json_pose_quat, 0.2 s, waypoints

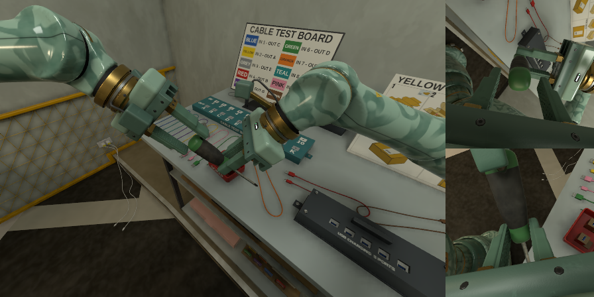R 418 11 203, 0 67 -74, 100 0 1, 26. L 416 75 264, 3 -71 -71, -1 -71 71, 52. Base. Camera 175 5 466, 74 3 -68, 5 -100 0
{"right": {"position": [0.418, 0.011, 0.203], "rotation": [0.253, -0.657, -0.662, -0.256], "gripper": 0.026}, "left": {"position": [0.416, 0.075, 0.264], "rotation": [0.383, 0.924, -0.001, 0.016], "gripper": 0.052}, "base": [0.000, 0.000, 0.000]}

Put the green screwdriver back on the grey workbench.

{"right": {"position": [0.426, -0.013, 0.197], "rotation": [0.242, -0.675, -0.655, -0.239], "gripper": 0.017}, "left": {"position": [0.415, 0.106, 0.296], "rotation": [0.382, 0.924, -0.001, 0.014]}}
